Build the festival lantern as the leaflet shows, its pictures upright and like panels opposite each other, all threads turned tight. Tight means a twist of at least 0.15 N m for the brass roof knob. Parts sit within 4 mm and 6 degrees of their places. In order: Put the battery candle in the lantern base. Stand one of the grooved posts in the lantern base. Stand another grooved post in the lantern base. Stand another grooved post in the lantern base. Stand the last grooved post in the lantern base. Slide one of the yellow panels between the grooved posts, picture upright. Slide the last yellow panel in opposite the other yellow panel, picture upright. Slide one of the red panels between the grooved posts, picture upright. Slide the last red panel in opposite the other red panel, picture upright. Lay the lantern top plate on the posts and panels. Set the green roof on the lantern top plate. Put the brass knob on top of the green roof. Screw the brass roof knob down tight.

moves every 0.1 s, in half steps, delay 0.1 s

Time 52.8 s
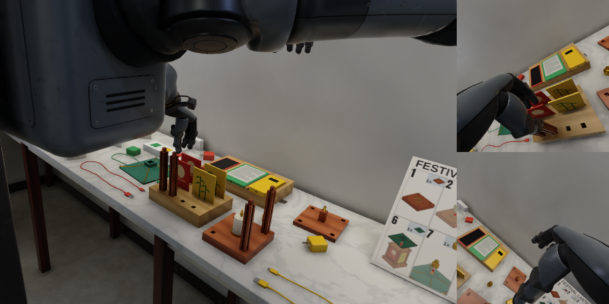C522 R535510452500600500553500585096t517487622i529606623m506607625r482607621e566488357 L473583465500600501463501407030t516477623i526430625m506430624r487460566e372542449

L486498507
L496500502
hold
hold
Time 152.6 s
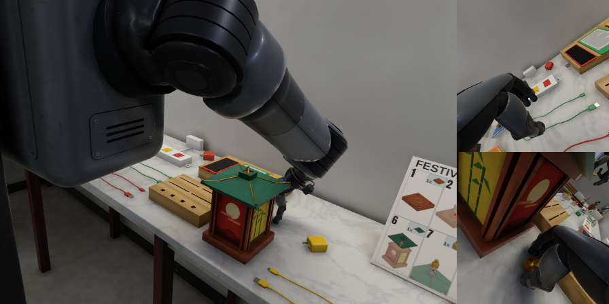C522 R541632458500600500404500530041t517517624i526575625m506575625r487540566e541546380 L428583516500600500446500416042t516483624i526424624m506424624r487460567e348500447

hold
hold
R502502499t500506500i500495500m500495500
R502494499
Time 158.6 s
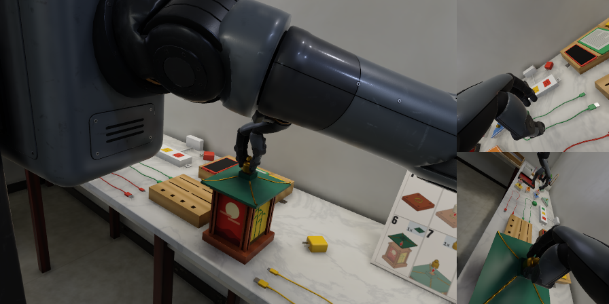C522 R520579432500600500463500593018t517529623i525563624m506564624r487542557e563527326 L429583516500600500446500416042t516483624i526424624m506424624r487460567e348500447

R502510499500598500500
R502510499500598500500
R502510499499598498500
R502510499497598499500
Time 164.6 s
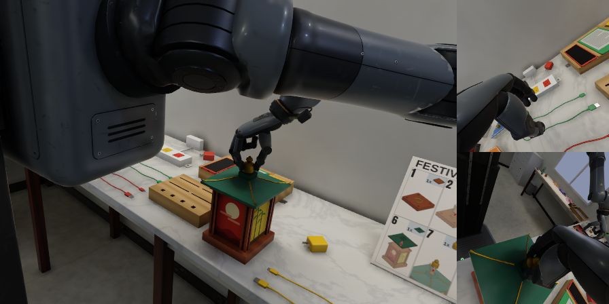C522 R520580432500600499404500529018t515528623i525563624m506563624r487540559e567511345 L429583516500600499446500416042t516483624i526424624m506424624r487460567e348500447

R502502499502590499500
R501502497500584500500r500501499
R499502498500580500500e495506451
R497502499500580500500e493542452
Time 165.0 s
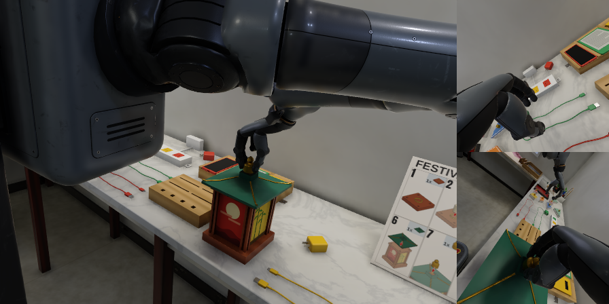C522 R521580431500600499441501581018t515528623i525562624m506563624r487542557e567508333 L429583516500600499446500416042t516483624i526424624m506424624r487460567e348500447

R497502499502584499500e486580460
R499502498501594497500e480602474
R500502500501602497500
R500502500501606497500
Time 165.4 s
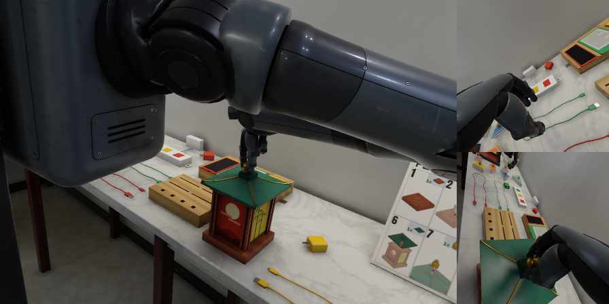C522 R520580431499600499506501600018t515528623i525562624m506563624r487542557e564527328 L429583516500600500446500416042t516483624i526424624m506424624r487460567e348500447

R501502502499606498500
R501502502499604498500e466586577
R500500500499584498500t508538482r500501500
R499500498499544498500
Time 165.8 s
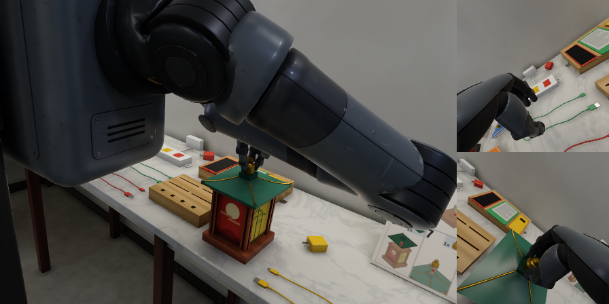C522 R521580432499600500571501570018t515528623i525563624m506563624r487542557e557544341 L429583516500600499446500416042t516483624i526424624m506424624r487460567e348500447

hold
hold
R499500498
hold
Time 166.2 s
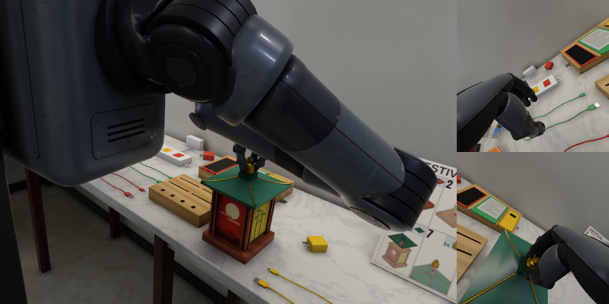C522 R520580431500600500575500566018t516528623i525563624m506563624r486543557e556546342 L429583516500600500446500416042t516483624i526424624m506424624r487460567e348500447

hold
Rt506531488i499484494m500484492
Rt502512497i499494498m500493498
R501500497500498500500t500499500i500501500m500501500
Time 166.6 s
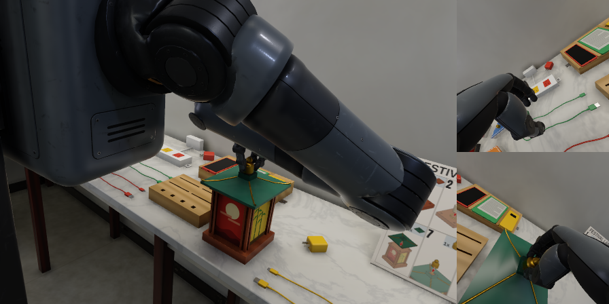C522 R520580432500600500575500566019t516528623i525563624m506563624r486543557e556546343 L429583516500600499446500416042t516483624i526424624m506424624r487460567e348500447

Rt500499500i500501500
R500500500t500499500i500501500m500502500
R500500500500492500500t500499500i500502500m500502500
R500500500500458500500t500496500i500505500m500505500r500500501
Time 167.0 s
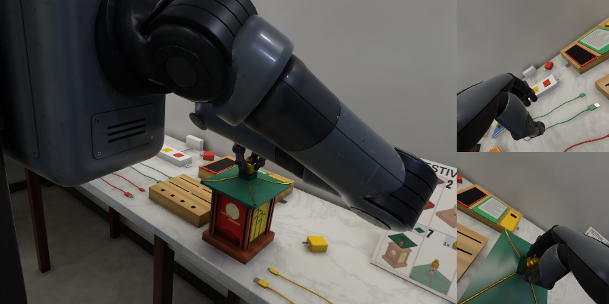C522 R520580432500600500573500569024t516525623i525566625m506566625r486543557e556545342 L429583516500600499446500416042t516483624i526424624m506424624r487460567e348500447

R502500499500420500500t501495500i501507500m500507500r500499505e534434435
R501500497501402502500t501497500m500505500r500499505
R501500497499398503500i500502500m500502500r500499505
R500498500501396502500r500499505
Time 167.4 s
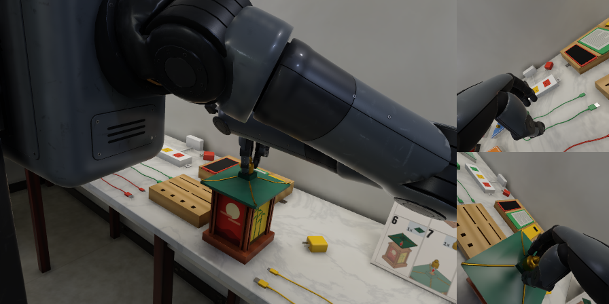C522 R520580431500600499514501599034t517521623i526572625m506572625r487542562e563530329 L429583516500600500446500416042t516483624i526424624m506424624r487460567e348500447

R501498502501400502500r500499504e520412487
R501498502501406502500t500501500r500499503
R503498501501412502500
R503498501501412502500
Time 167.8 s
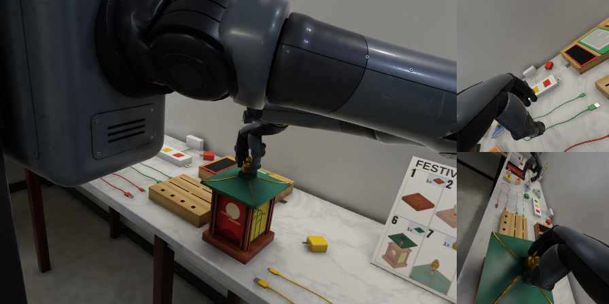C522 R520580431501600499446501584034t517522623i526572625m506572625r487540566e566515330 L429583516500600500446500416042t516483624i526424624m506424624r487460567e348500447

R503496501499410503500
R499496503499408503500
R496498502499404503500
R496498502499396503500e493524585
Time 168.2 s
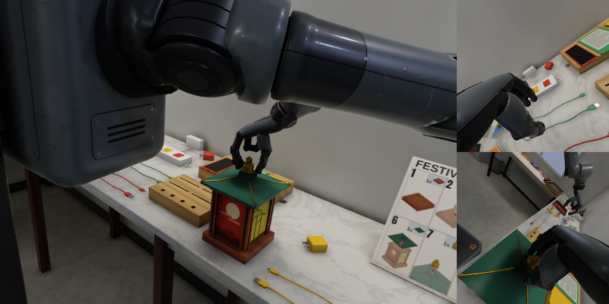C522 R521580431501600500405501530033t517522623i526572625m506572625r487540566e567517343 L429583516500600500446500416042t516483624i526424624m506424624r487460567e348500447

R498498501499394503500
R498498501498396501500
R498498501500396500500e477498591
R500498500500396500500
